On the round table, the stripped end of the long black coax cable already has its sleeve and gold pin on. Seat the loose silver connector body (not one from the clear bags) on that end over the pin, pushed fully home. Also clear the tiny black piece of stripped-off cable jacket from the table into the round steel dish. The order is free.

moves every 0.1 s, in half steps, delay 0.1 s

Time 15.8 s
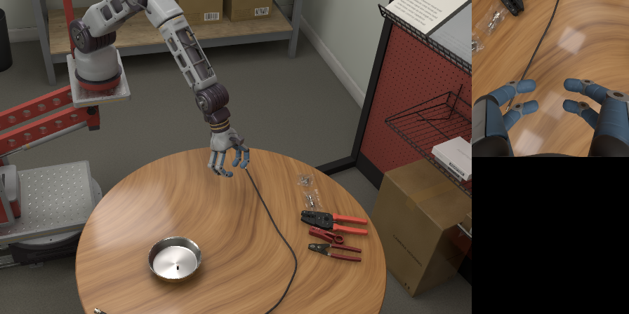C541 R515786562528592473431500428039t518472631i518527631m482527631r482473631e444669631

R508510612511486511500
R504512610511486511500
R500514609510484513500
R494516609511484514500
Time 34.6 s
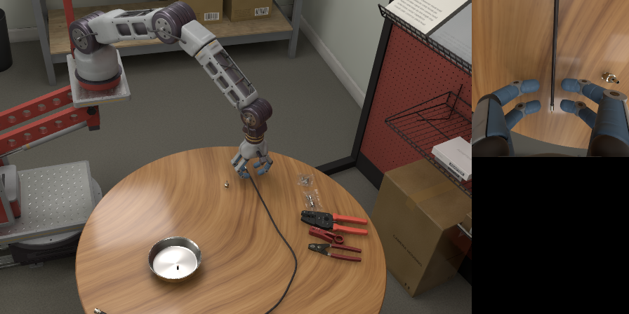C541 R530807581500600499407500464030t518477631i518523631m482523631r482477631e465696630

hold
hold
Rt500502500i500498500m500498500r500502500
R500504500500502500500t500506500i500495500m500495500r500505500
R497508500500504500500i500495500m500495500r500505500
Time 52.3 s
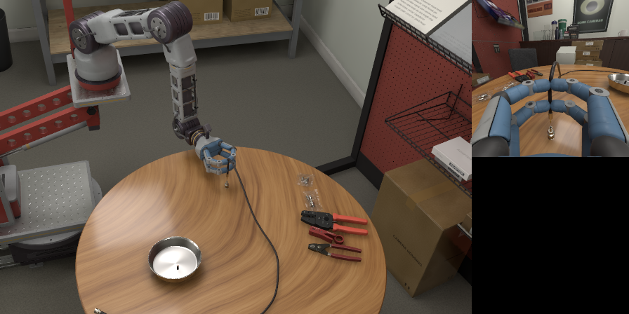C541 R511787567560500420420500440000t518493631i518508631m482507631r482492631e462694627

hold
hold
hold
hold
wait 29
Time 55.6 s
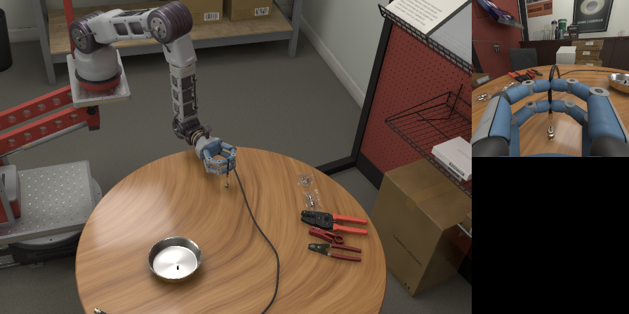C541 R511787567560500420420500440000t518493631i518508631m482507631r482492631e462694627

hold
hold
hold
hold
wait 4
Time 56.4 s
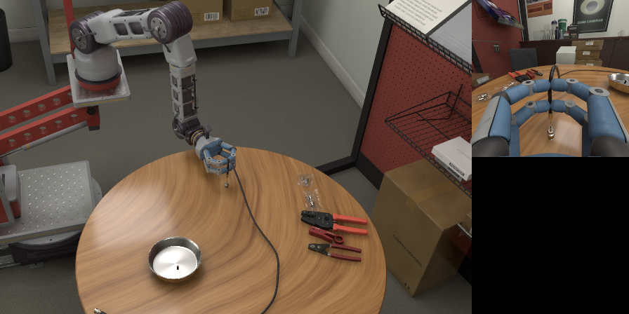C541 R511787567560500420420500440000t518493631i518508631m482507631r482492631e462694627

hold
hold
hold
hold
hold
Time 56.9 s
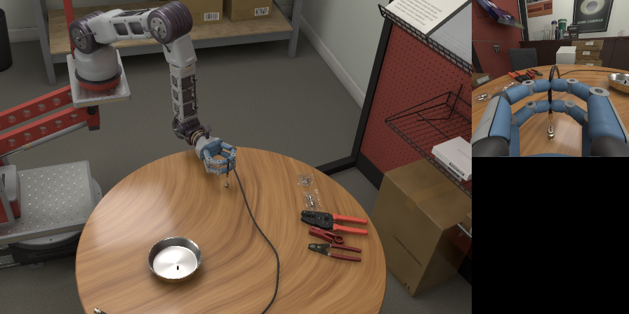C541 R511787567560500420420500440000t518493631i518508631m482507631r482492631e462694627

hold
hold
hold
hold
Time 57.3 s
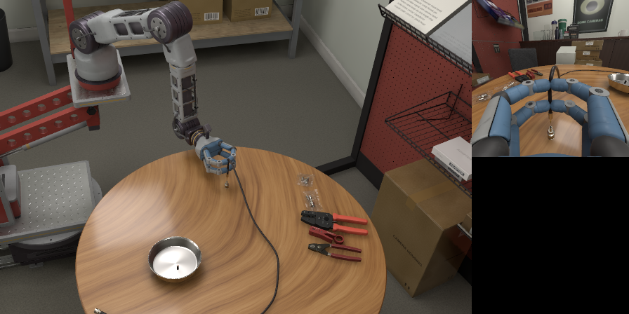C541 R511787567560500420420500440000t518493631i518508631m482507631r482492631e462694627

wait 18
R500502500
hold
R500502503
R500502503
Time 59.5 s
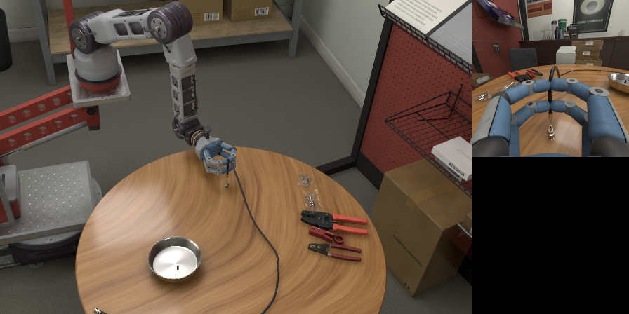C541 R511788567560500420420500440000t518493631i518508631m482507631r482492631e462695627

R500504500
R499506499
R500506500
hold
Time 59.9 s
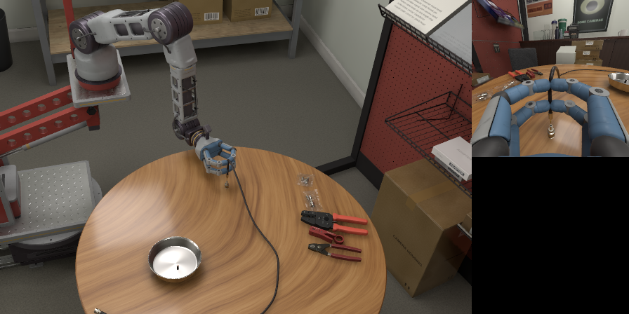C541 R511788567560500420420500440000t518493631i518508631m482507631r482492631e463695627

R500502500
hold
hold
hold
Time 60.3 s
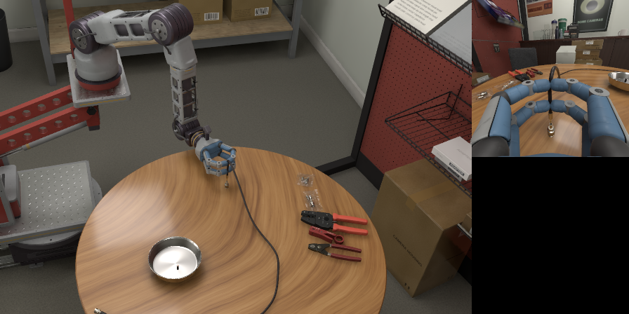C541 R511789567560500420420500440000t518493631i518508631m482507631r482492631e463696627

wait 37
R500502500
R500504500
R501506499
R501506499
R500508500
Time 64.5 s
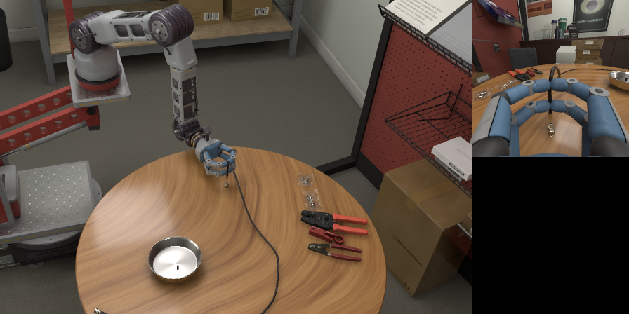C541 R511790567560500420420500440000t518493631i518508631m482507631r482492631e463697627

R499508501
R500508500
R500508500
R500508500
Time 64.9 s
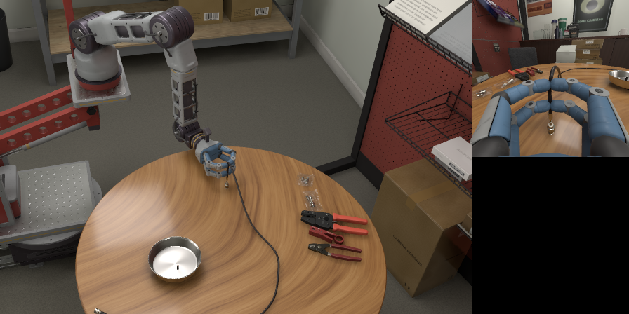C541 R511791567560500420420500440000t518493631i518508631m482507631r482492631e464698626

R500506500
R500504500
R500506500
R500506500
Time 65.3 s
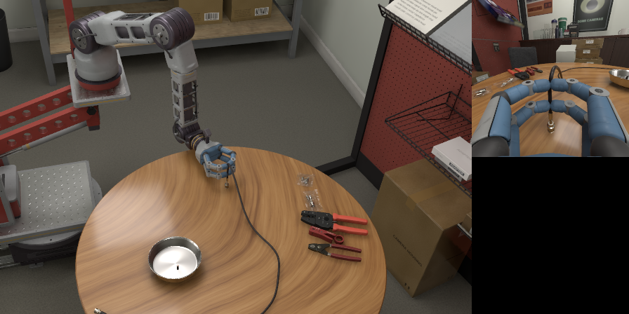C541 R511792567560500420420500440000t518493631i518508631m482507631r482492631e464699626

R500506500
R500508500
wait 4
R499502501
R499496501
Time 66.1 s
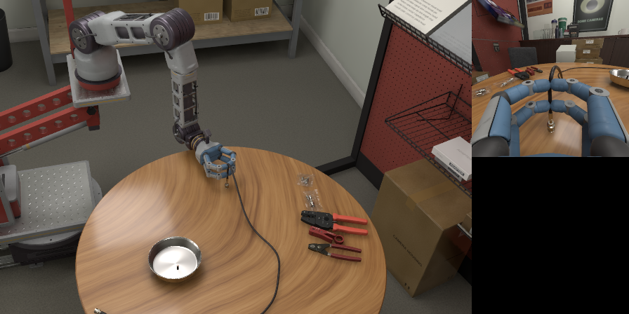C541 R511793567560500420420500440000t518493631i518508631m482507631r482492631e464699626

R500494500
hold
R500500500
R500504500
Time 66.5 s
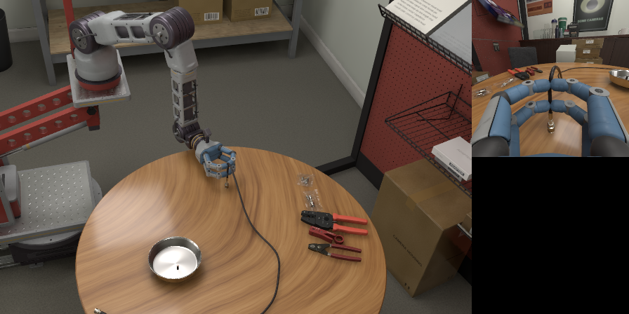C541 R511792567560500420420500440000t518493631i518508631m482507631r482492631e464699626

hold
R500504500
R500506500
hold
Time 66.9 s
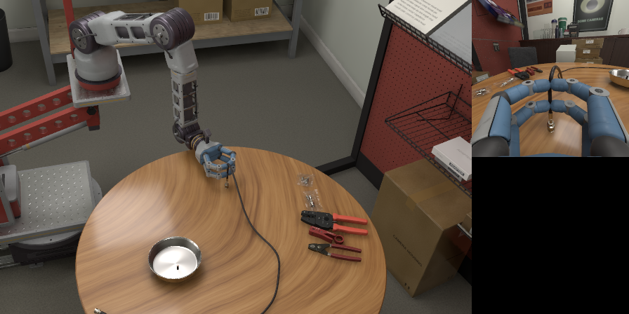C541 R511793567560500420420500440000t518493631i518508631m482507631r482492631e464699626

R500506500
R500506500
R500506500
hold
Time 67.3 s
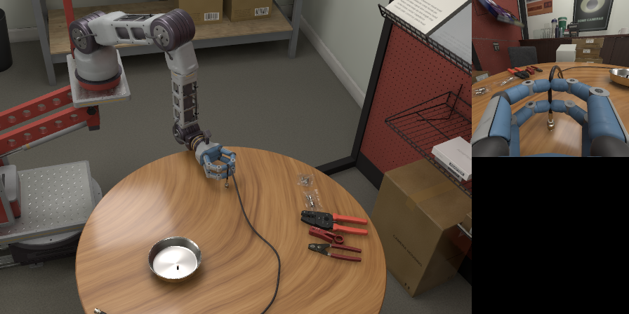C541 R511793567560500420420500440000t518493631i518508631m482507631r482492631e464700626

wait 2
R500502500
R500506500
R500508500
R500508500
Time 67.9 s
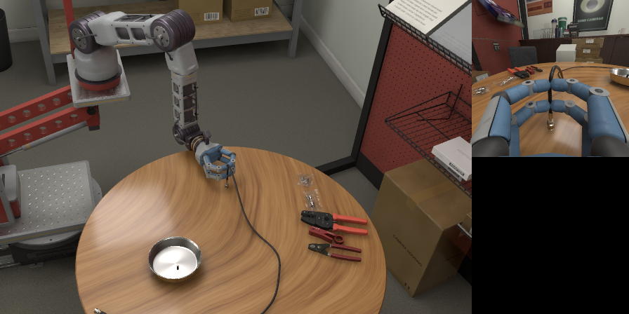C541 R511794567560500420420500440000t518493631i518508631m482507631r482492631e464700626

R500510500
R500510500
R500512500
R500510500
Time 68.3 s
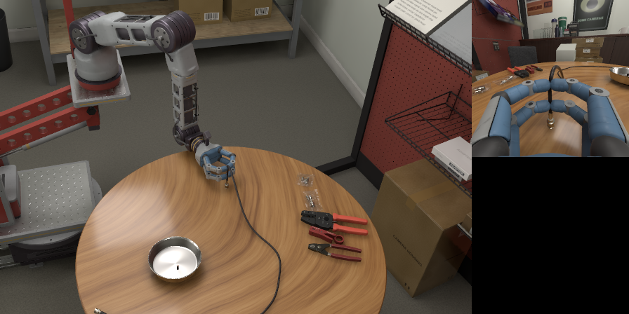C541 R511795567560500420420500440000t518493631i518508631m482507631r482492631e465702625

R500510500
R500510500
R500512500
R500514500
hold
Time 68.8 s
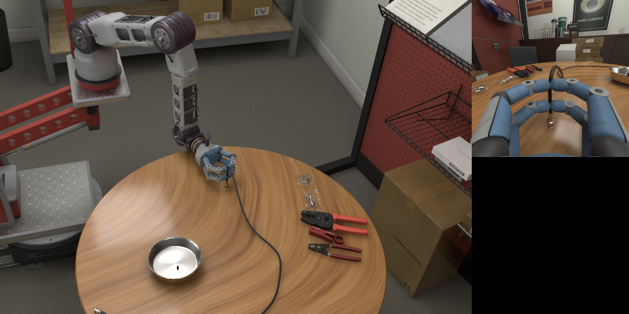C541 R511795567560500420420500440000t518493631i518508631m482507631r482492631e465702625

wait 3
R499506501
R499500501
R500494500
R500488500
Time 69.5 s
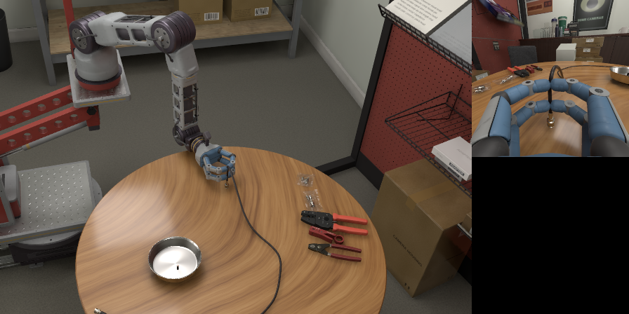C541 R511795567560500420420500440000t518493631i518508631m482507631r482492631e465702625

R500482500
R500484500
hold
hold
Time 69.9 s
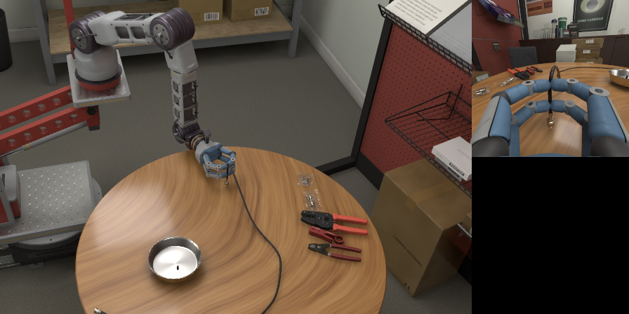C541 R511792567560500420420500440000t518493631i518508631m482507631r482492631e464699626

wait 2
R501496499507500502500t500523480i500467468m500467469r500533469
R501494499515498504500t500520484i500470474m500471475r500530475
R504490499527498507500t500518486i500472478m500473479r500527479
R506492497534496509500t500516487i500474480m500475481r500526481
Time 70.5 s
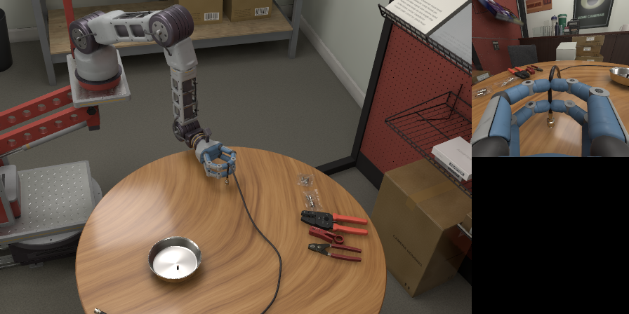C541 R511792567560505420420502440000t518493631i518508631m482507631r482492631e463696627

R508490500537496509500t500515488i500476481m500476482r500524482
R510492502538496510500t500515489i500477483m500477483r500523483
R515494507538496510500t500514489m500478484r500522484
R514498509539498512500i500478484m500479484
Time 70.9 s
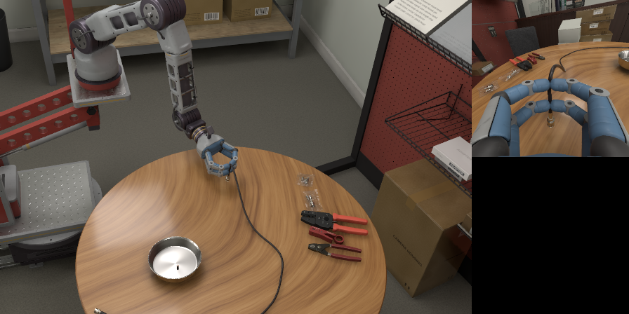C541 R513791567561530427421513440000t518492631i518508632m482507631r482492631e455680630

R517502512539498512500t500514490m500479485r500522485
R520502512538496513500i500479485r500521485
R521506513538496516500
R522508514537498518500r500521485
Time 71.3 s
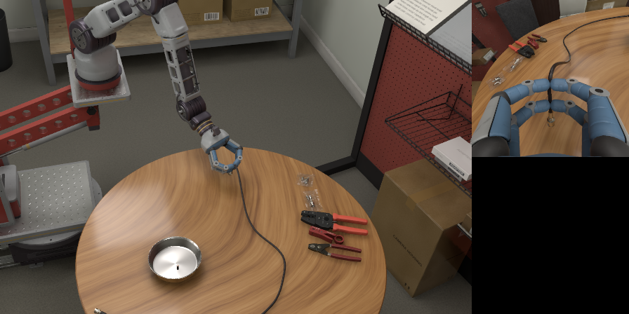C541 R516792570559551437421521443000t519492632i518508632m482507632r482491632e451673633

R522510517537498518500t500513490m500480485
R524514519536498520500
R522516517534498523500
R522520517532500525500
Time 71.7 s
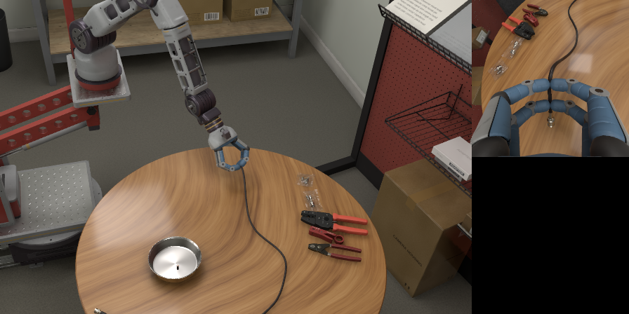C541 R521795574551574456418525448000t519492632i518508632m482507632r482491632e449670635

R521522516531500526500
R521524516529500527500r500521486
R518526516526500527500
R515524516525502526500
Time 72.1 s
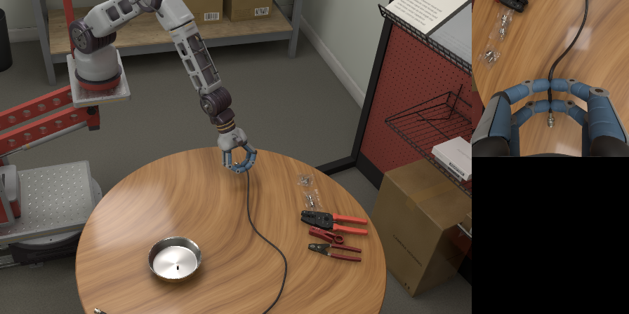C541 R525800577536589472414520453000t519492632i518508632m482507632r482491632e453675634

R510522510519502523500
R508518506515502521500
R506518506512502519500
R506518506512504519500
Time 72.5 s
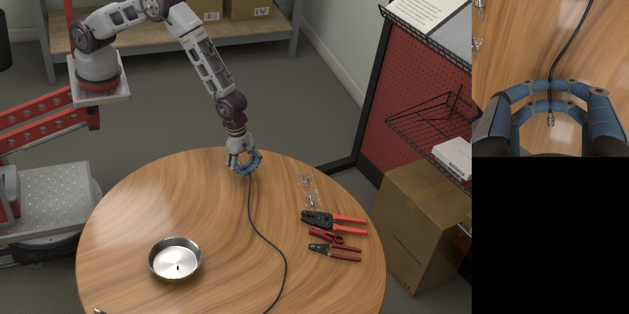C541 R526804579520597484411512456000t519492632i518508632m482507632r482491632e458682632

R504518504511504517500
R504520501511504517500
R503518500510502516500
R500516500508502514500
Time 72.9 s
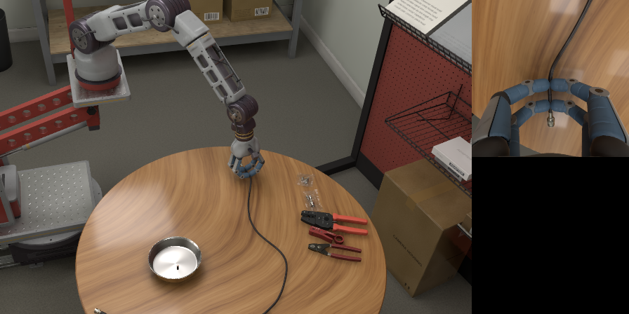C541 R527808580508599491409504459000t519492632i518508632m482507632r482491632e462690631

R500508500504502510500
hold
R500500500
hold
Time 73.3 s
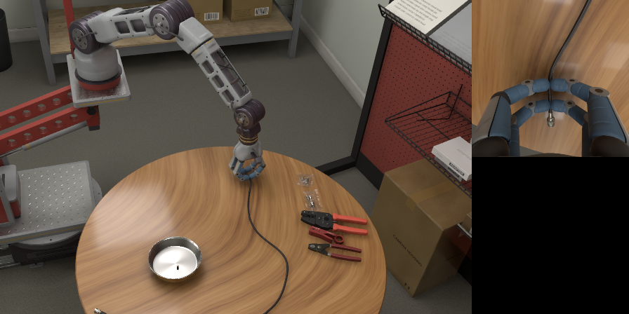C541 R527809580502600494408500460000t519492632i518508632m482507632r482491632e464693630

hold
hold
hold
hold
hold
hold
hold
hold
hold
hold
hold
hold
hold
hold
hold
hold
hold
hold
hold
hold
Ri500480486
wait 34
Rt500511491i500483488m500483488r500518488
Rt500500495i500496494m500497494r500504494
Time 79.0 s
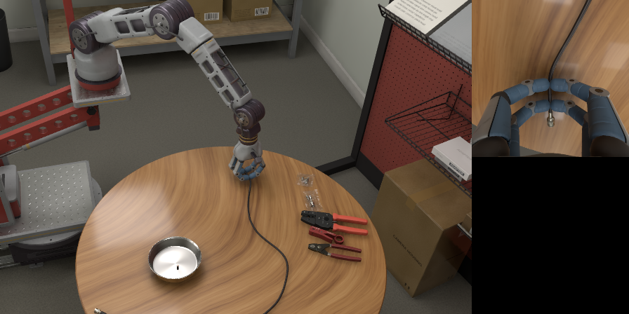C541 R527809580503600494408500460000t519492632i518508631m482507632r482491632e463692630

Rt500487498i500512498m500513498r500489498
Rt499483501i500519500m500519499r500483499
Rt500482503i500521502m500520501r500481501
Rt500492501i500511501m500511501r500489501
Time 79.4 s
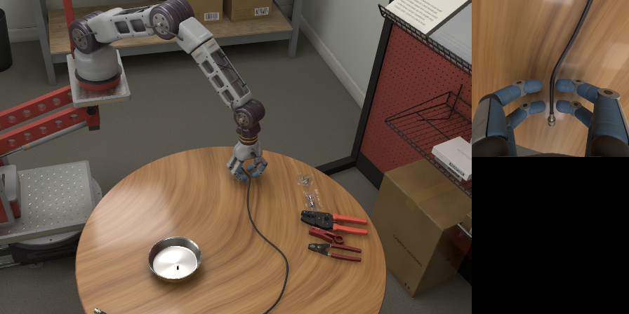C541 R527809580503600494408500460031t518476632i518522630m482523630r482478630e463692630

Rm500504500r500496500
Rt500501499
Rt500501499m500499500
hold
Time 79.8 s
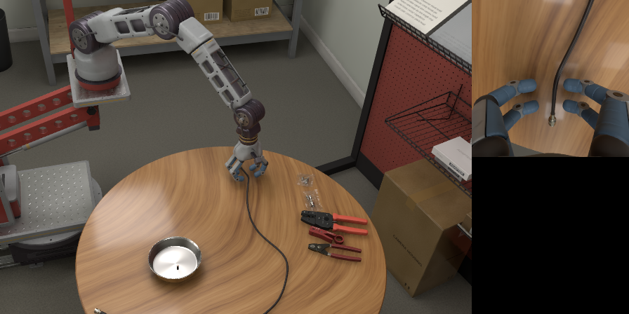C541 R527809580503600494408500460037t519474631i518526630m482527630r482474630e463692630

R500488500499500499500
R499466501497500497500
R496438504494498494500
R491418508486492491500
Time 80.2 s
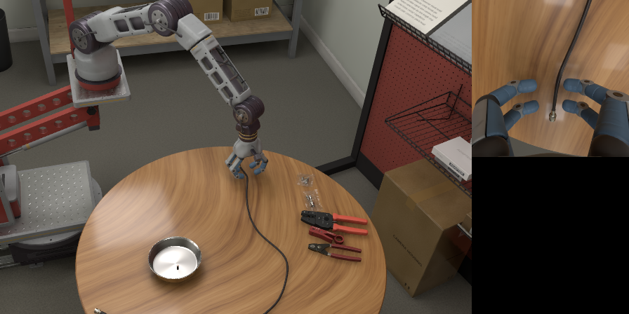C541 R527805580504600492408501460037t519474631i518526630m482526630r482474630e463690631

R487416513476484490500
R486430514472480488500
R487448515472476488500
R486458514473474487500
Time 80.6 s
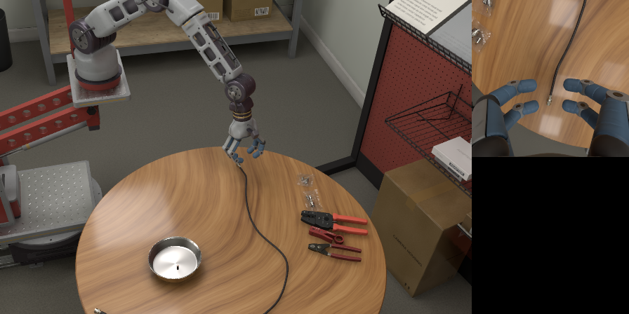C541 R524790582513597478413500450037t519474631i518526630m482526630r482474630e456674638

R486464514476474484500
R486470514479474484500
R490476513483476486500
R493486510487480487500
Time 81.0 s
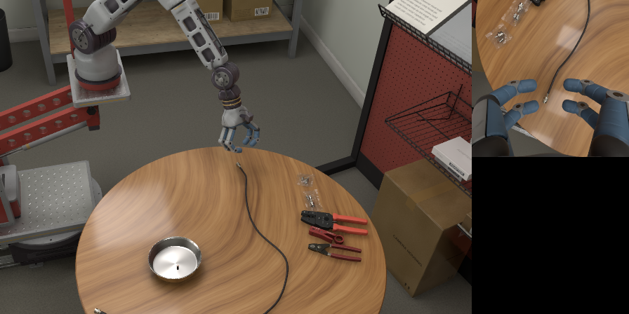C541 R522782585530589466425499434037t519474631i518526630m482526630r482474630e447662646

R494492506494488491500
hold
hold
R500502500500500500500
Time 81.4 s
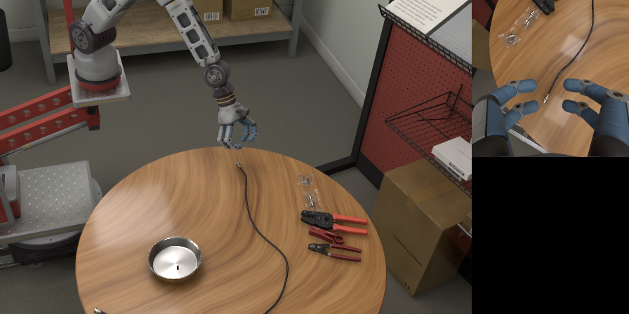C541 R522781586535587465429500430037t519474631i518526630m482526630r482474630e445660646

hold
hold
hold
hold
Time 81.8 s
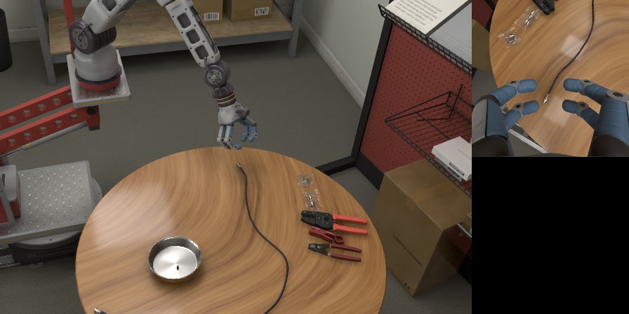C541 R522781586535587465429501430037t519474631i518526630m482526630r482474630e445660646

hold
hold
hold
hold
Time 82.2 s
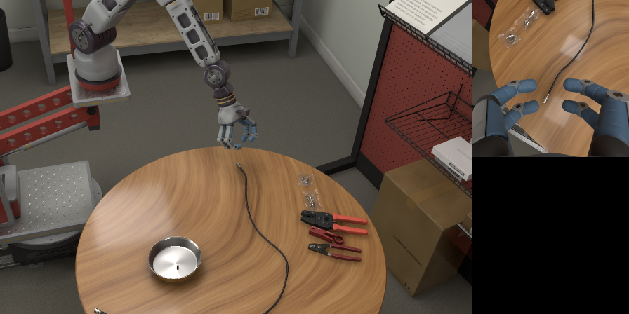C541 R522781586535587465429501430037t519474631i518526630m482526630r482474630e445660646

hold
